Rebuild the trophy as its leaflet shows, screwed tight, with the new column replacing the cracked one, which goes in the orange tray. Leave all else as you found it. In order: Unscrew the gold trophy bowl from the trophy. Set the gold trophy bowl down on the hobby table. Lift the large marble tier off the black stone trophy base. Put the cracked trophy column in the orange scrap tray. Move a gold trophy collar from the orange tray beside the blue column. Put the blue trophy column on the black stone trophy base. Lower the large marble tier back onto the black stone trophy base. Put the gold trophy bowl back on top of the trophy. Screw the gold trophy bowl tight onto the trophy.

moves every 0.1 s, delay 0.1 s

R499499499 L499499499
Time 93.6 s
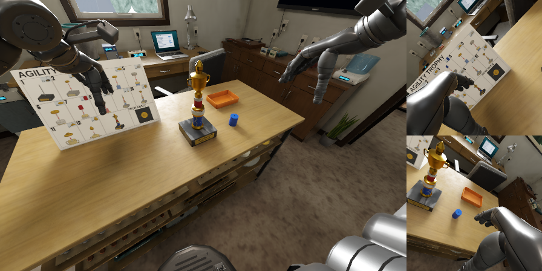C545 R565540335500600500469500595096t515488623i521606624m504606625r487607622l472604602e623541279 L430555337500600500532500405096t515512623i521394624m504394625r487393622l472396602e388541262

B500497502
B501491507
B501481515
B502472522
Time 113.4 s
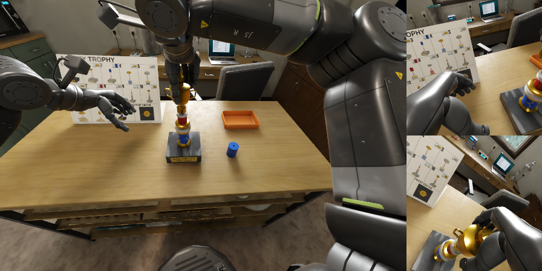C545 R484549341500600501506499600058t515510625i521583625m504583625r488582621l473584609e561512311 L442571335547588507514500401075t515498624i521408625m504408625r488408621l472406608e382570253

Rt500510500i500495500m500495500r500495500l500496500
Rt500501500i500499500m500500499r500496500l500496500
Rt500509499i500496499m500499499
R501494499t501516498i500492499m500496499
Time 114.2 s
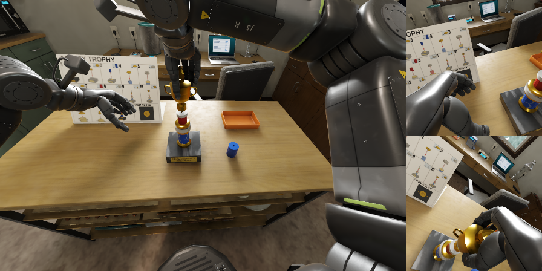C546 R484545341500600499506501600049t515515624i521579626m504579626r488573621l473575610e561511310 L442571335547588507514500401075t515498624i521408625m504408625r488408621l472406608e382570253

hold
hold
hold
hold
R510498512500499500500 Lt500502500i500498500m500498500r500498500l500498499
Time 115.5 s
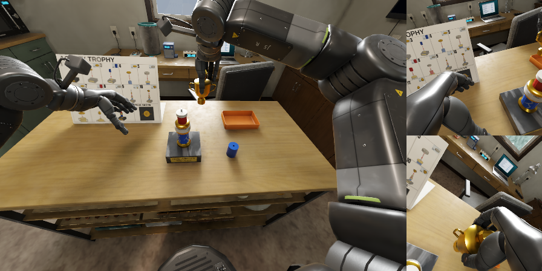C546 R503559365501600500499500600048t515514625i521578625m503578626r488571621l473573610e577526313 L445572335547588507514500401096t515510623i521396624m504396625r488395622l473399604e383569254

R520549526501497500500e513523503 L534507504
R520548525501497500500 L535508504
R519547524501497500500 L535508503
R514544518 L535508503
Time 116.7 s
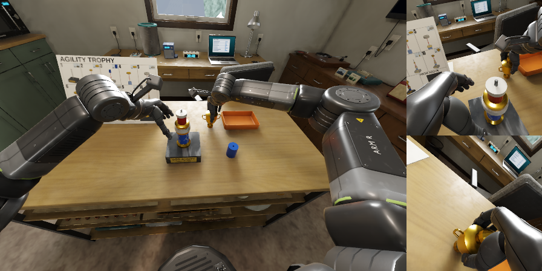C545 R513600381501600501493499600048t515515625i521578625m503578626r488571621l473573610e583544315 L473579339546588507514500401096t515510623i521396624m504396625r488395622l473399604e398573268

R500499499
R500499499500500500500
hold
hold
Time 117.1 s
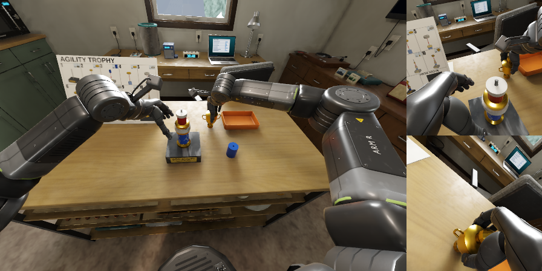C545 R514600381501600501493499600048t515514625i521578625m503578626r488571621l473573610e583544315 L473579339546588507514500401096t515510623i521396624m504396625r488395622l473399604e397573268

L499499499
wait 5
Rt500517497i499489498m501493498 L511500501t500497501i500502501m500501500r500501500l500501501
R499500499500499500500t500508499i500495499m501497499 L522502502t500489501i500510501m500507500r500506500l500506503
Rt501500500i500501500m500501500 L529504503t500484501i500515501m500512500r500512500l500510504
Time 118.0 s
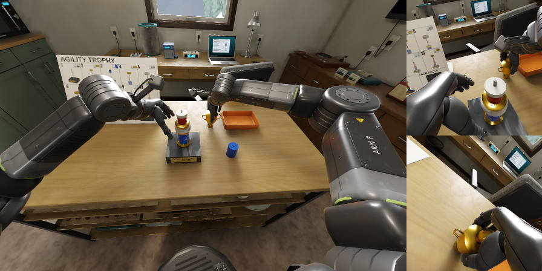C545 R514600381501600501493499600049t515514624i521578625m504578626r488571621l473573610e583544316 L477580340547588507514500401093t515507624i521399625m504398625r488397622l473400605e400573270

R500499499500500500500t500499500r500501500l500501500 L525503503m500512500r500512500l500509504
Rt500499500i500502500m499502500r500502500l500502500 L516501501t500489500i500510500m500512500r500512500l500508503
Rt500498500i500502500m500502500r500503500l500504500 L506500499500500500500t500488500i500511500m500512500r500512500l500510501
Rt500497500i500504500m500504500r500505500l500505500 L500499498t500486500i500511500m500512500r500512500l500513501
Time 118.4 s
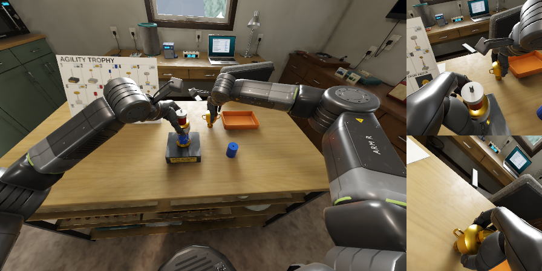C545 R513601381501600501493499600054t516511624i521581625m503580626r488573621l473576610e583544315 L484581340546588506514500401056t515488625i521418626m504416625r488415622l473416610e405573273

R499496498t500492500i500509500m500509500r500515500l500515500 Lt500489500i500511500m500512500r500512500l500510500
R499483498t500488500i500513500m500513500r500520500l500516498 Lt500499500i500501500m500499500r500505500l500503500
R500468499t500487500i500513500m500514500r500520500l500515496 Lt501491498i500505499m500500499
R499453499l500509496 Lt501482497i500508499m501502499
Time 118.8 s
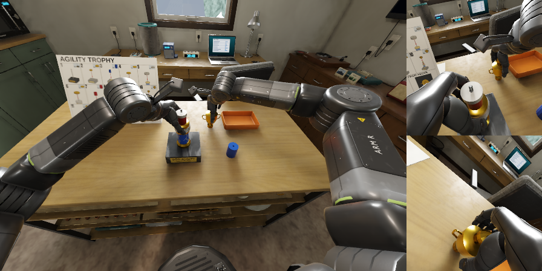C545 R513595381501600501492499600078t516500625i521593626m503593626r488593622l473590609e583542315 L484581340546588506514500401053t515487625i521420626m504418625r488423622l473422610e405573273

R499447496 Lt502479496i499511498m501504499
R497453486500500504500 Lt502478496i499514498m500508499r500501500l500501500
R495465473499500509500 L499496500r500503500l500502500
R493483459498500515500e526497487 L499487500
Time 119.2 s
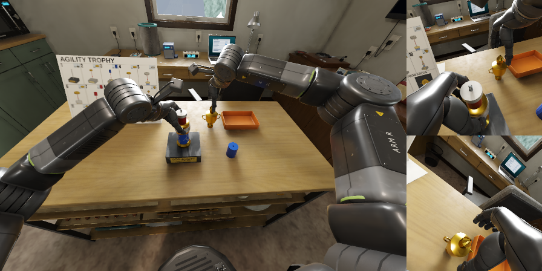C545 R512578376496600501493499600086t515496624i521597626m503597626r488598622l473594607e586536313 L484581340546588506514500401050t515485624i521420625m504419625r488424622l473422610e405573273

R491495451498500518500e531505485 L499476499e500484505
R491502447498500519500 L499469499
R490503448498500519500 L499467499
R489506449498499519500 L499466499
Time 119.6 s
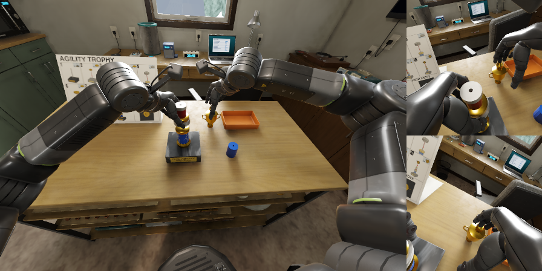C546 R508577357471596499493499600086t515496625i521597625m503597626r488598622l473594607e598539306 L484571340546588506514500401050t515485624i521421625m503419625r488425622l473423610e406567275

R488510453497499519500 L499466499
R486518466497499517500 L499470499
R482525479498500514500 L499475499
R481529490499500511500 L499483499
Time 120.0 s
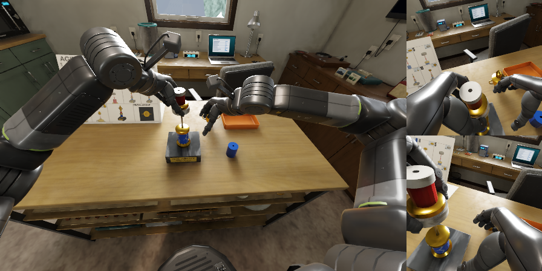C545 R502583343450586496493500600086t515496625i521597625m503597626r488598622l473594607e605546302 L484560341546588507514500401050t515485624i521420625m503419625r488425622l473423610e407560277

R484526495499500508500
R491516497e499507502
R496505498500500502500e499500501
hold
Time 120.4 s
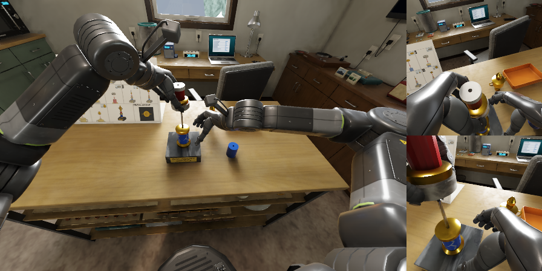C545 R497590341443582496493500600086t516496625i521597626m503597626r488598622l473594607e604549303 L484558340546588506514500401050t515485624i521420625m503419625r488425622l473423610e408558277

hold
R500499499
R495500498t500505500i500495500m501496500r500494500l500493502 L494498498
R487502497t499511500i500489500m501490500r500489500l500488502 L485499497
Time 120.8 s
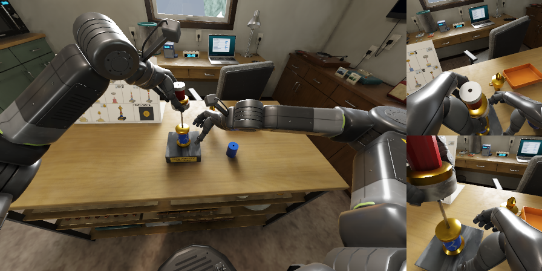C546 R497590341443582496493500600084t516497625i521596626m504597626r488597622l473592608e604549303 L483558340546588506514500401050t515485624i521420625m503419625r488425622l473423610e408558277

R480503497t499511500i500489500m500489500r500488500l499487501 L475499495t500478496
R476504497t500511500i500489500m500489500r500488500l499492499 L467499494
R477504498t500510500i500489500m500488500r500488500l499492499 L463498493e476502484
R479503498t500510500i500488500m500488500r500488500l500488500 L462498493500500501500e476501482
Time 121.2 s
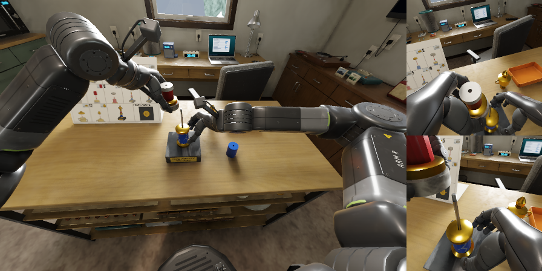C546 R489592341443582496492500600056t515511625i521581626m504582626r488581622l472578609e596550309 L472558339546588507514500401050t514485624i521420625m503419625r488425622l473423610e400560272

R485502498t500510500i500488500m500487500r500488500l500489500 L462498493
Rt500510500i500487500m500487500r500488500l501494500 L463498493
Rt500510500i500494500m500494500r500495500l500498500 L463499494
Rt500500499i500498499m500499499r500495500l500498500 L466499494t503479496m501507499
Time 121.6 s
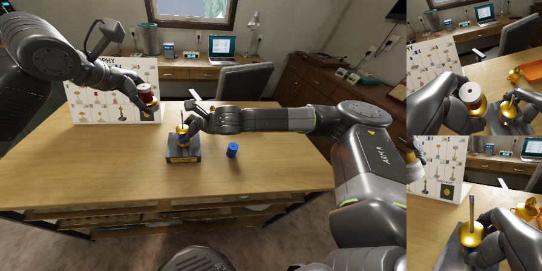C545 R485593341443582496493500600036t515519625i521570626m504570627r488567622l472568609e593551311 L455558337546589507514500401050t514485624i521420625m503419625r488425622l473423610e391562265

R500499498t501509498i499495498m500497498 L470498494500500501500
Rt501516496i499490497m500494497 L476498495
Rt501522495i499487497m500493498 L484498497
Rt501520495 L493499498
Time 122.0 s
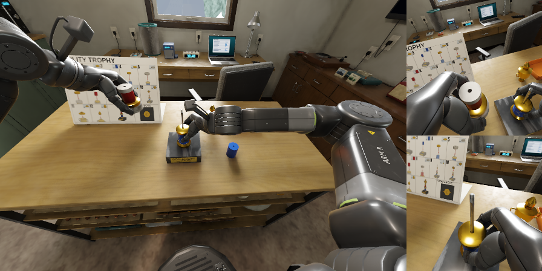C545 R485594341443582496493500600034t515521624i521570625m504570625r488564622l472566609e593551311 L447558335545589506514500401050t515485624i521420625m504419625r488425622l473423610e387563260

R500491499t501521495i500486497m501492498r500498500l500499500
R500479499t501517496i500488497
R500465499t501514497i499489497m501492498
R500457499i499490498m500493498
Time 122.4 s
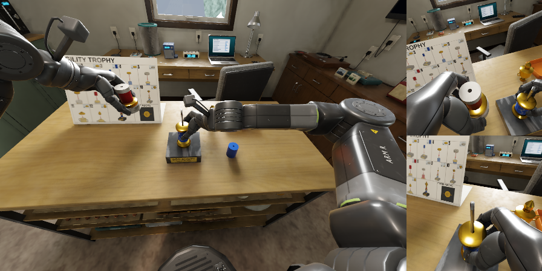C545 R485587341443582496493500600034t515521624i522570626m504570626r488563622l472565609e593548311 L447558335545589506514500401050t515485624i521420625m504419625r488425622l473423610e386563260

R500454499t502516497i499489498
R500453498t502519496i499488497m500492498
R500454498t502521495i499487496e499476497
R500453499
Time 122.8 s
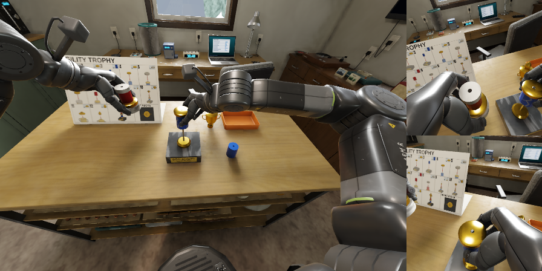C545 R485569341443582496493500600034t515521624i521570626m504570626r488563622l472565609e593539310 L447558335545589506514500401050t515485624i521420625m504419625r488425622l473423610e386563260

R500456498
R500462498
R500474498
R500487499
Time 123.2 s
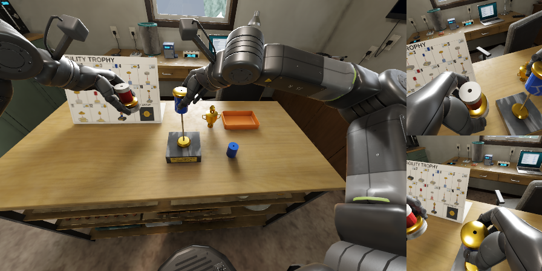C545 R485554340443582496493500600032t515522624i521569625m504570626r488563622l472565609e591532309 L447558335545589506514500401050t515485624i521420625m504419625r488425622l473423610e386563260

hold
Ri500488497m501491497
hold
R502498500
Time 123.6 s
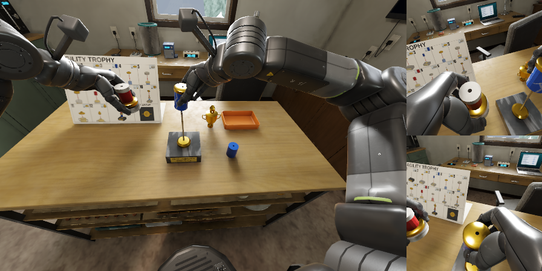C545 R485554341443582496493500600032t515522624i521568625m504570626r488563622l472565609e591532309 L447558335545589506514500401050t515485624i521420625m504419625r488425622l473423610e386563260

R511498507500501500500
R522498517500502500500
R534500527500504499500
R540503532500505499500
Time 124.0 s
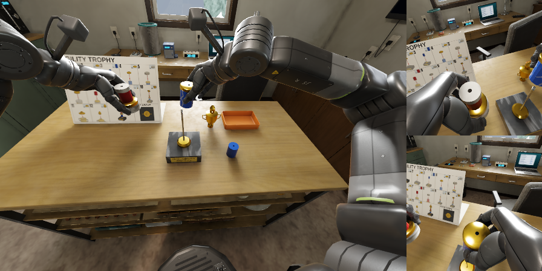C545 R494554348444583498496500600032t515522624i522568625m504570626r488563622l472565609e596534307 L447558335545589506514500401050t515485624i521420625m504419625r488425622l473423610e386563260

R543511534499506499500
R542519534499506499500e522513487
R540524532500505498500
R539526532500505498500
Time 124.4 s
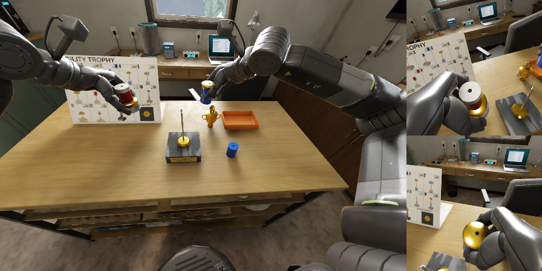C545 R511562362445584501503501600032t515522624i522568625m504570626r488563622l472565609e604540302 L447558335545589506514500401050t515485624i521420625m504419625r488425622l473423610e386563260

R539527531500505499500
R540528532500506499500
R540527531500506499500
R539527531500506498500
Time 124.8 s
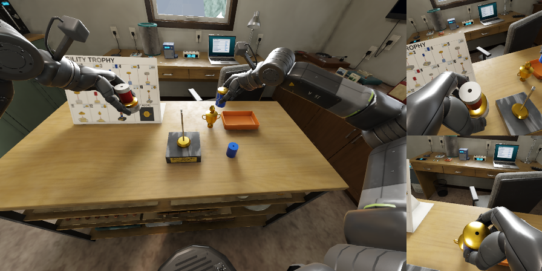C545 R525572374446584504510502599032t515522624i522568625m504570626r488563622l472565609e609546298 L447558335545589506514500401050t515485624i521420625m504419625r488425622l473423610e386563260

R538527530500505498500
R536530530500505499500
R532537526500505499500e501509500
R526543521500504499500e499509502
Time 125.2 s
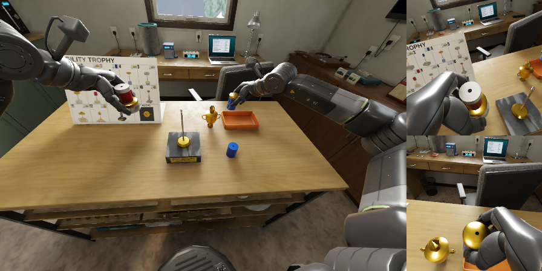C545 R539585386448585507517502599032t515522624i522568625m504570626r488563622l472565609e611550297 L447558335545589506514500401050t515485624i521420625m504419625r488425622l473423610e386563260

R519545514500503499500e499510501 Lt503479496
R513543510501503499500
R507536504t503520495
R503529501500501500500
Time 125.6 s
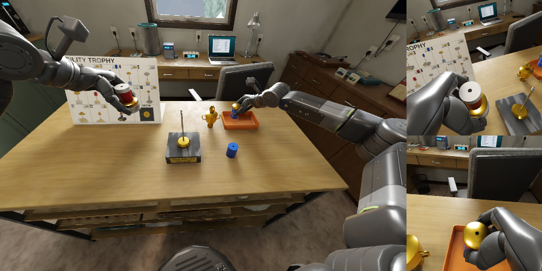C545 R546605391449586509520502598032t515522624i522568625m504570626r488563622l472565609e610554298 L447558335545589506514500401050t516485624i521420625m504419625r488425622l473423610e386563260

R500518499
R499510499
R499503499
hold
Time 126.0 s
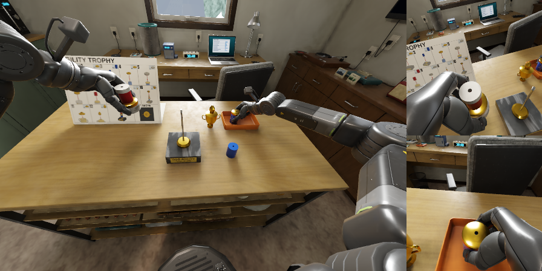C545 R546608391449586509520502598032t516522624i522568625m504570626r488563622l472565609e610556298 L447558335545589506514500401050t516485624i521420625m504419625r488425622l473423610e386563260

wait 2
Rt500510498i499494499m500495499
Rt499500500i500500501m500500501
Rt500499500i500501500m500501500r500501500l500501500
Rt500499500i500502500m500502500r500502500l500502500
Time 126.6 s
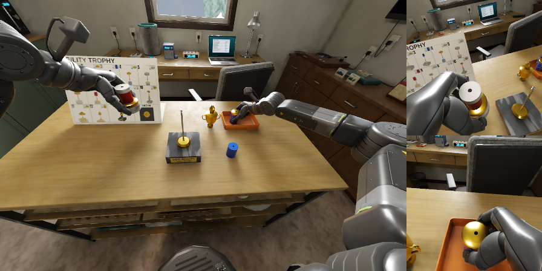C545 R546609392449586509520502598035t516520624i522569626m504571626r488563622l472565609e610556298 L447558336545589506514500401050t516485624i521420625m504419625r488425622l473423610e386563260

Rt500499499i500502499m500502499r500503500l500503500
Rt500498500i500503500m500503500r500504500l500504500
Rt500492500i500509500m500509500r500513500l500513500
R499498498500500499500t499488500i500514500m500513499r500517500l499520500
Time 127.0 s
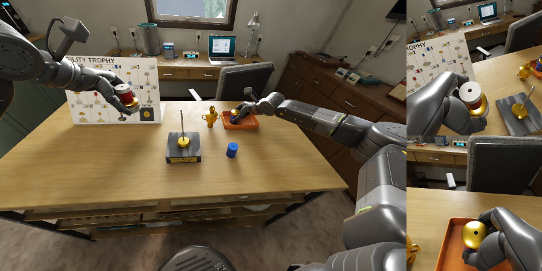C545 R546609391449586508520502598043t516517624i522574625m504575626r488569622l472571609e610556298 L447558335545589506514500401050t516485624i521420625m504419625r488425622l473423610e386563260

R499495499500500495500t499486500i499516500m500515499r500521500l500520499
R498492499499500491500r500515500l501512499
R498489499498500486500
R498488499497500483500i500502500l501502500
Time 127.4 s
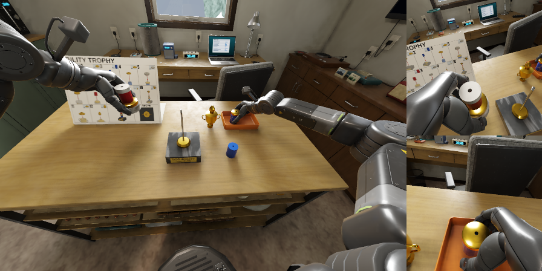C545 R546607391459591507521502598071t515503624i521589625m504590625r488590622l472592608e608554300 L447558335545589506514500401050t516485624i521420625m504419625r488425622l473423610e386563260

R498487499497499481500
R498486499497499481500
R498486499497500481500
R498488499497500482500 Lt501479496i500513498
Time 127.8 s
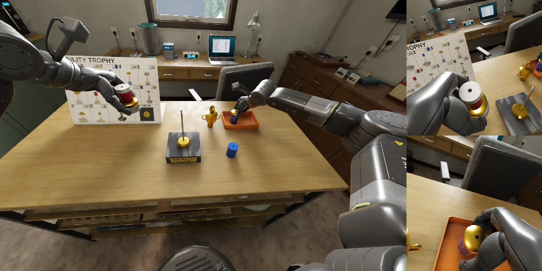C545 R546603391480598503520501598072t515503624i521590625m504590625r488590622l473591609e602550305 L447558335545589506514500401050t516485624i521420625m504419625r488425622l473423610e386563260

R498490499498500485500
R499492499499500489500
R500494499499500493500
hold
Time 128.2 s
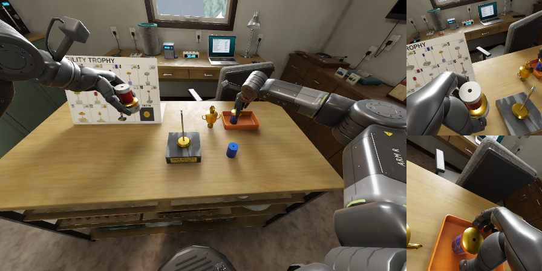C545 R547600391499600501520500598072t515503624i521590625m504590625r488590622l473591609e597547309 L447558335545589506514500401050t515485624i522420625m504419625r488425622l473423610e386563260

hold
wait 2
R499499498
R498499498
hold
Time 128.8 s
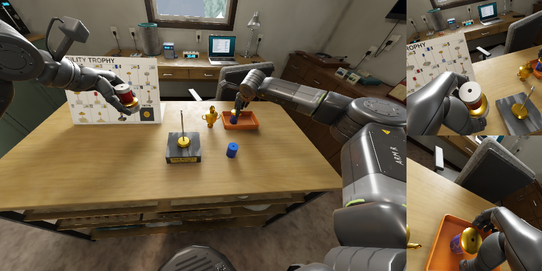C545 R547600391500600500520500598072t515503624i521590625m504590625r488590622l473591609e597547309 L447558335545589506514500401050t515485624i522420625m504419625r488425622l473423610e386563260

hold
hold
R499498500t500505500i500497500m500497500r500498500l499498501
R500497500t500510500i500492500m500492500r500492500l499492500
R500497500t500514500i500488500m500488500r500489500l500489500
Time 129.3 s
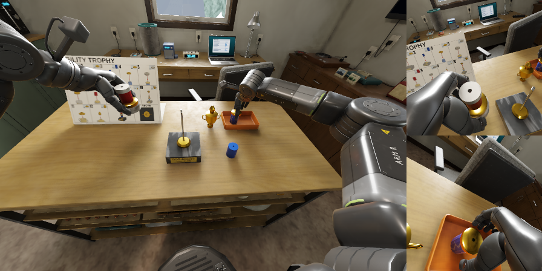C545 R547600391500600500520500598061t515509624i521585625m504585625r488586622l472584610e596547309 L447558335545589506514500401050t515485624i522420625m504419625r488425622l473423610e386563260

Rt500512500i500488500m500488500r500489500l500490499
Rt500511500i500488500m500488500r500488500l500490500
Rt500502500i500499500m500497500r500494500l500497500
Rt500504500i500499500m500502500
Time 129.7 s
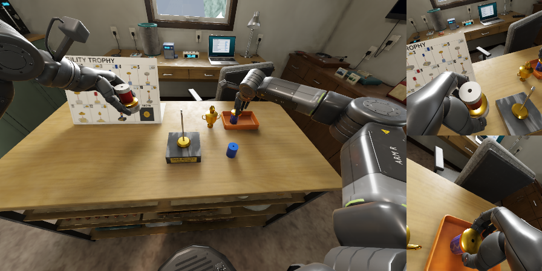C545 R547600391500600500520500598047t515515625i521577626m504576625r488574622l473575609e596547309 L447558335545589506514500401050t515485624i522420625m504419625r488425622l473423610e386563260

R499497499t501511498i500497499m500502499e499496500
R499485498t501514498i500493499m500499499
R498473495t501512498m500497499
R495471479501498500500t501512498i499489498m500493499r500497500l500497500
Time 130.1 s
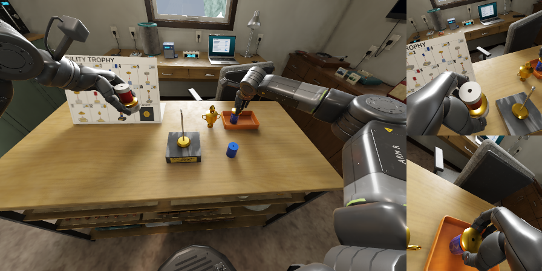C546 R546593390500600500520500598046t515518624i521578626m504578625r488574622l473576609e597544308 L447558335545589506514500401050t515485624i522420625m504419625r488425622l473423610e386563260

R492481462500497500500
R490491450500496500500t500513498
R489498446500496500500i500491499m500495499
R488502444500495500500
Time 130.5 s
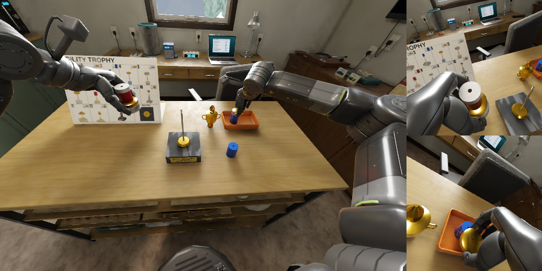C545 R542591371500600501515499599045t515517624i521577625m504577625r488571622l473573609e604543303 L447558335545589506514500401050t515485624i522420625m504419625r488425622l473423610e386563260

R488502444499495500500
R487502443499495500500
R488503444499496500500e511500490
R489506450499496500500e507500493
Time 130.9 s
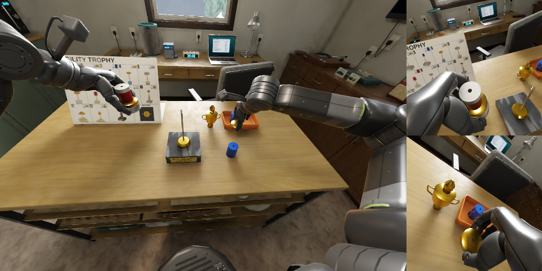C545 R538592352500600501509499600045t515517624i521577625m504577625r488571622l473573609e610544298 L447558335545589506514500401050t515485624i522420625m504419625r488425622l473423610e386563260

R491509458e505501496 Lt503479496m500507498
R492511467e500502500
R494512474e500503501
R496508485e501502501
